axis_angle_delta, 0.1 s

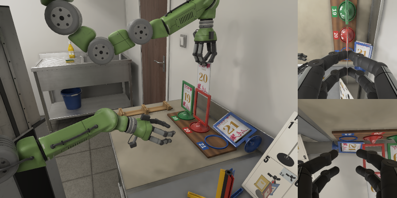R 473 165 120, 79 46 -41, -50 86 0, 33, tips 18 -24 146, 18 25 147, -18 24 147, -18 -24 146. L 605 419 352, 4 -5 -100, 86 50 1, 0, tips 19 5 145, 18 -5 145, -18 -5 146, -18 6 146. Base. Camera 540 -463 541, -20 90 -40, 98 21 -2

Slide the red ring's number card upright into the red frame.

right position: 0.0 0.0 0.0; gripper: 3.2; thumb: 0.0 0.0 -0.1; index: 0.0 0.0 0.0; middle: 0.0 0.0 0.0; ring: 0.0 0.1 0.0
left position: 0.4 -0.5 -1.0; rotation: 0.90 0.43 0.00 2.4; thumb: 0.0 -2.1 -1.3; index: 0.0 3.1 -2.1; middle: 0.0 3.2 -2.2; ring: 0.0 -3.1 -2.1
base: 0.0 0.0 0.0
